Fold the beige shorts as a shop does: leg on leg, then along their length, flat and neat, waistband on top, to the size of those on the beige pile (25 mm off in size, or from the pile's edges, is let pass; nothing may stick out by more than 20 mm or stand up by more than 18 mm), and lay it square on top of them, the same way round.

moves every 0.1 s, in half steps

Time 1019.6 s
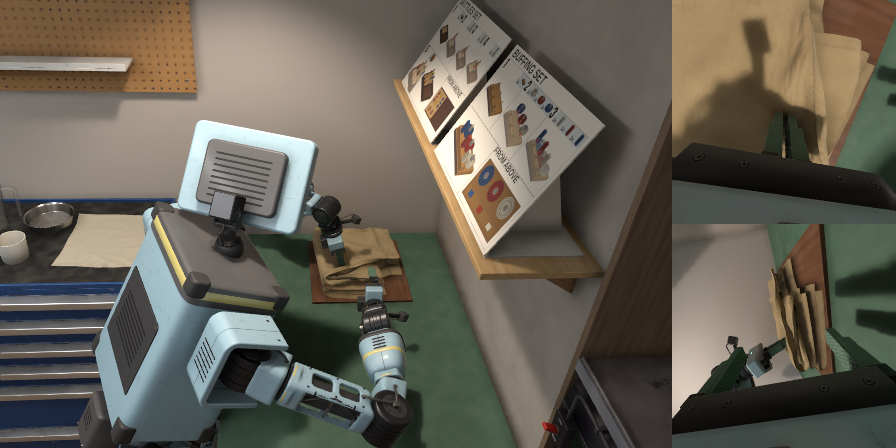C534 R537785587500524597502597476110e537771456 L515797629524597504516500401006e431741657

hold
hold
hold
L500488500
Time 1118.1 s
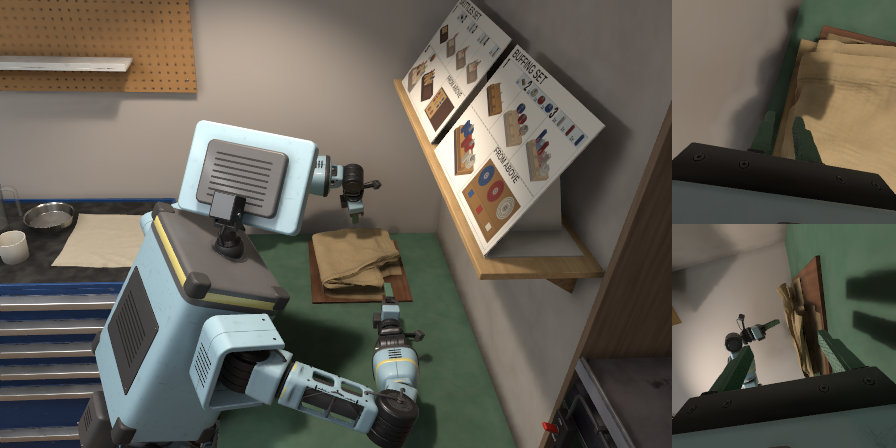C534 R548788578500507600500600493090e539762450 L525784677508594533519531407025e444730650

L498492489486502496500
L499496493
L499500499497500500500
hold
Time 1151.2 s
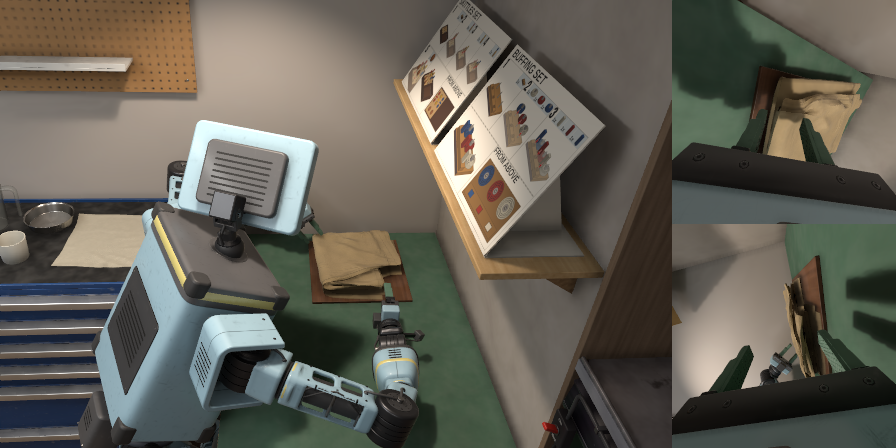C534 R548788578500507600500600493090e539762450 L492797664557582510581442513046e385740660

L510516505
L508512503
L507508502
hold
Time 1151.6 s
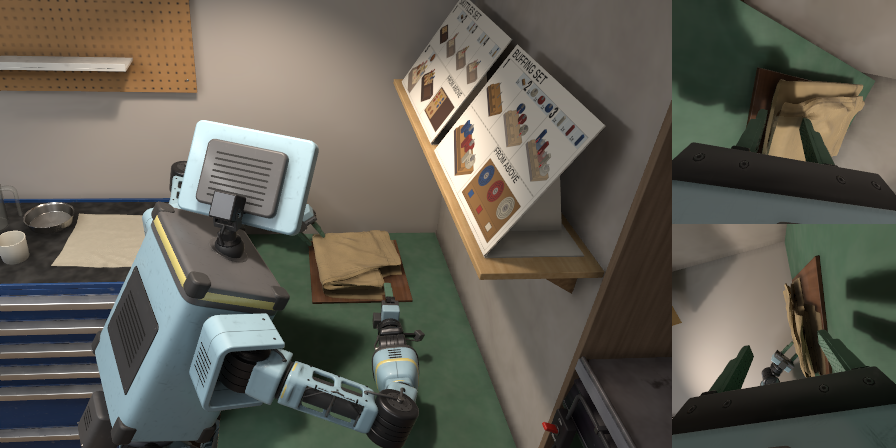C534 R548788578500507600500600493090e539762450 L494800665557582510581442514046e387741660

hold
L500500500500500500494
hold
L500500500500500500493
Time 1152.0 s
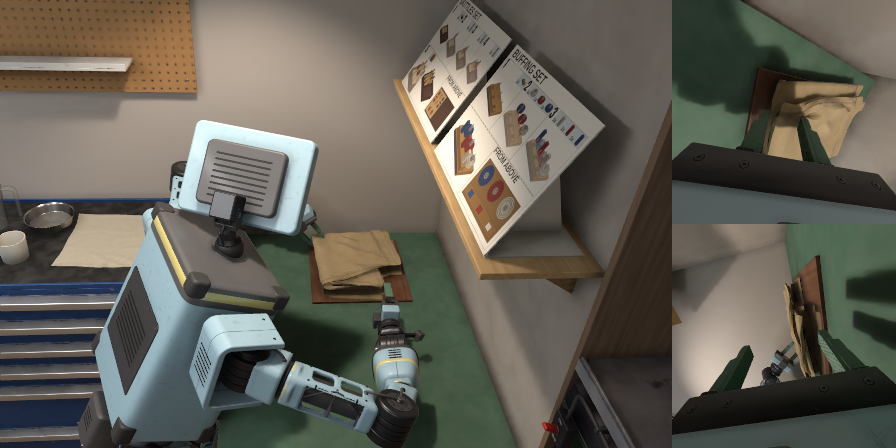C534 R548788578500507600500600493090e539762450 L494800665557582510581442513034e387741660

hold
L500500500500500500493
hold
L500500500500500500490
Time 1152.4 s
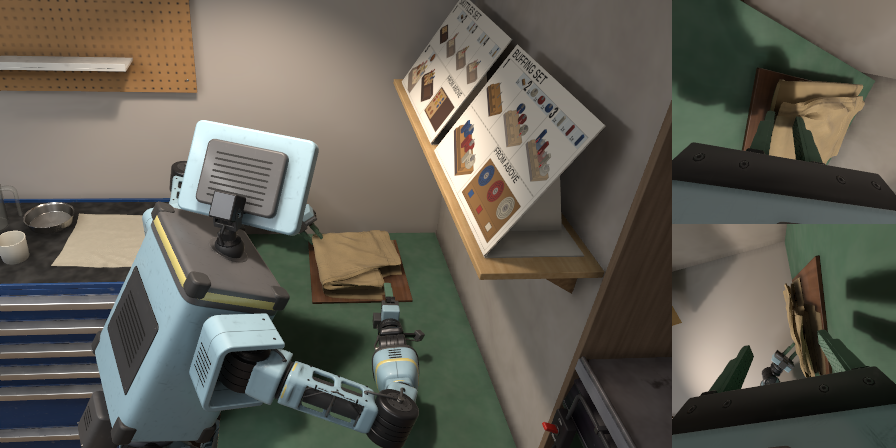C534 R548788578500507600500600493090e539762450 L494800665557582510581442513019e387741660

L500502500500500500490
hold
hold
L500500500500500500494
hold
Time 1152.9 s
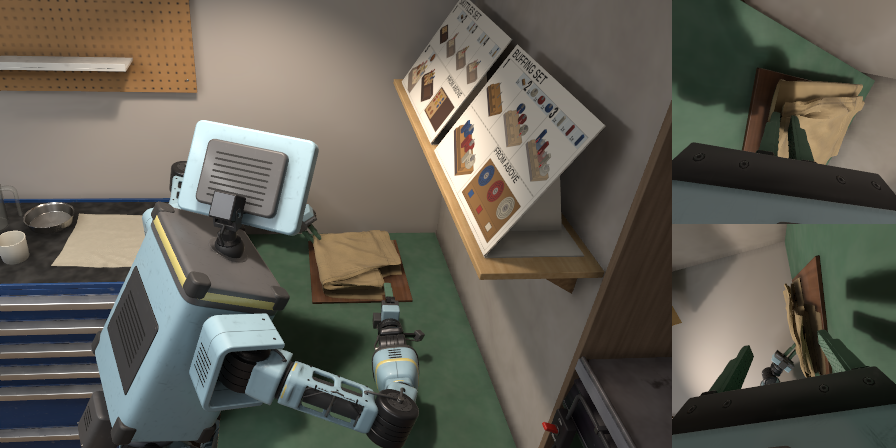C534 R548787578500507600500600493090e539762450 L494799665557581510580442513013e387741660

hold
L500502500499500501494
L500502500499500501494
L499504501500500500495
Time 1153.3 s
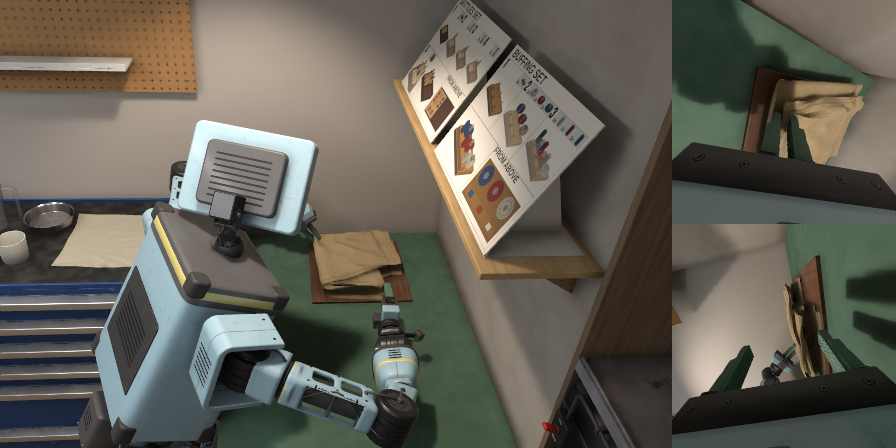C534 R548788578500507600500600493090e539762450 L494799665557582509580442514010e387741660

L499504501501500501495
L499504501500500503495
L500504500
hold
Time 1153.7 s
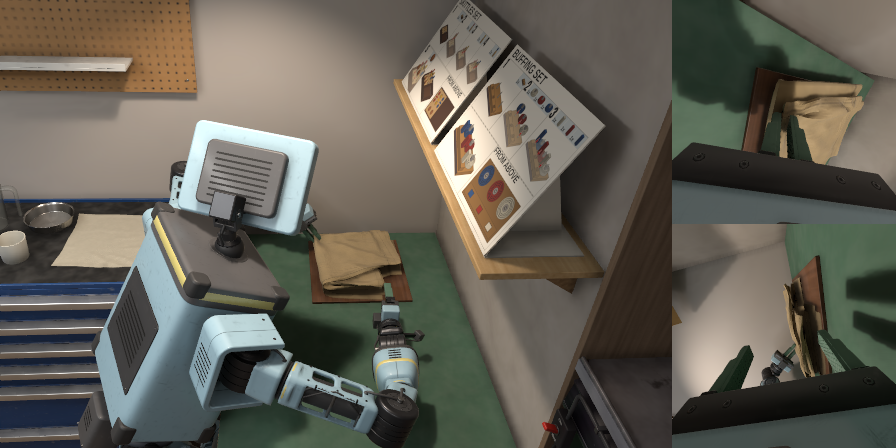C534 R548788578500507600500600493090e539762450 L494799665557582510580442514010e387741660

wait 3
L499502501
L499500501
L497498503
L496498504
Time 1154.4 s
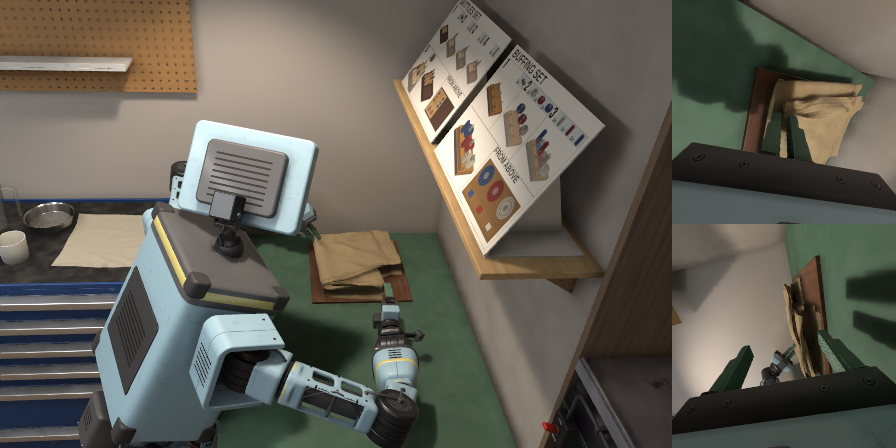C534 R548788578500507600500600493090e539762450 L494799665557582509581442514009e387741660

L494498505
L494500505
L494500508
L492500510
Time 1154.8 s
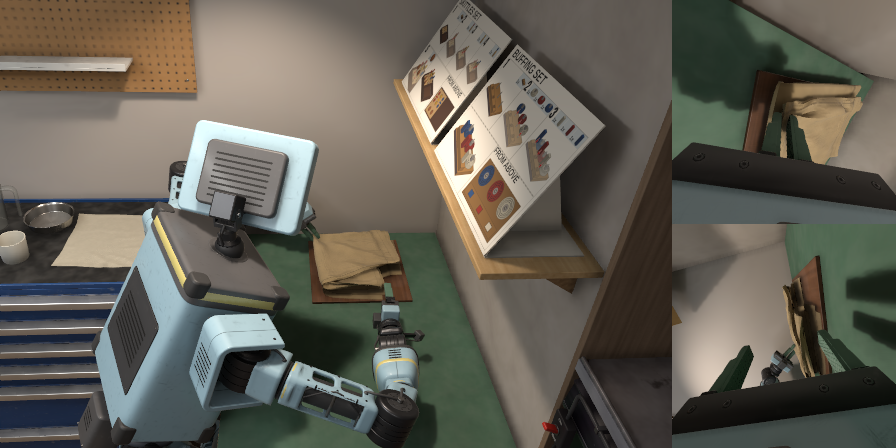C534 R548788578500507600500600493090e539762450 L493798666557582509581442513009e386741660

L492500510
L492502510
L495502510
L495502507
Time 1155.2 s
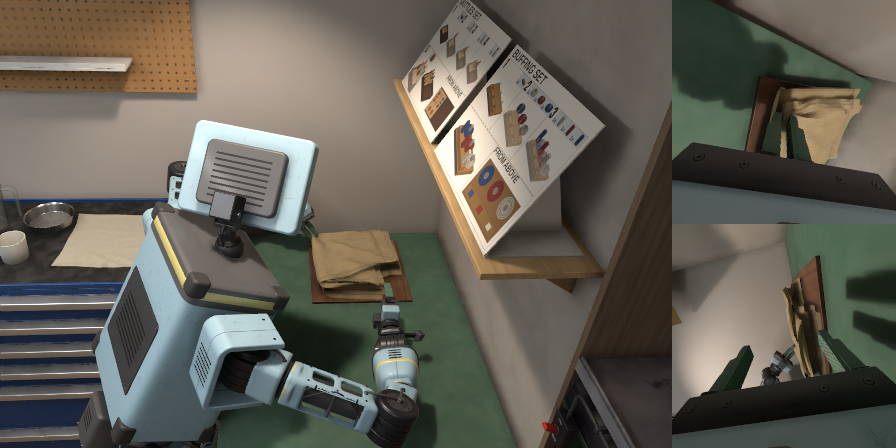C534 R548788578500507600500600493090e539762450 L491798667557582509581442513009e385741660

L497502506
hold
hold
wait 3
L499504501
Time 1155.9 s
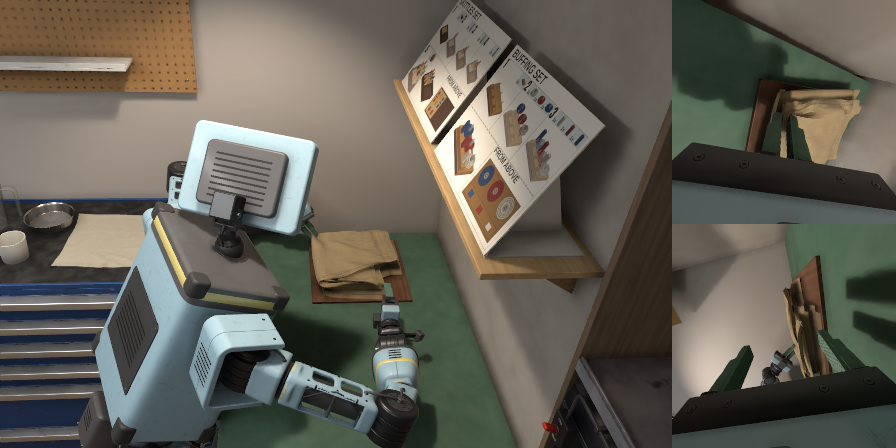C534 R548788578500507600500600493090e539762450 L491798668557582509581442514009e385741660

L500506500
L501508501500498500510
L501506501500498500509
hold
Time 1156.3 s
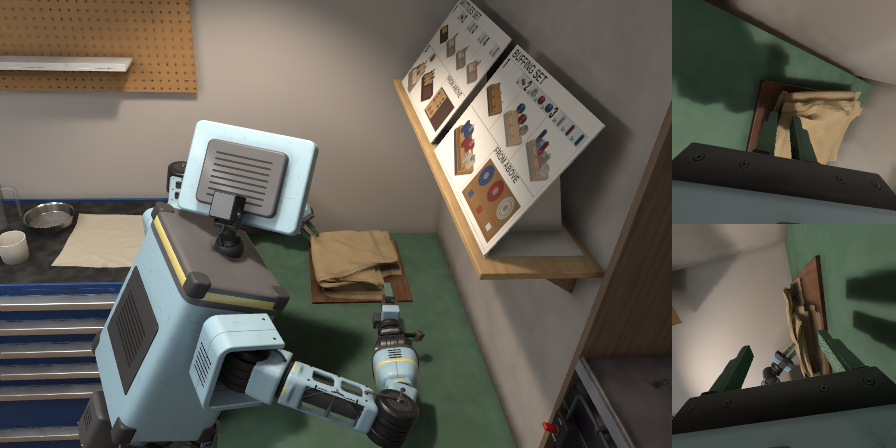C534 R548788578500507600500600493090e539762450 L491799668557582510580442514018e385741660

hold
L500500500501500501512
L500500500
hold
hold
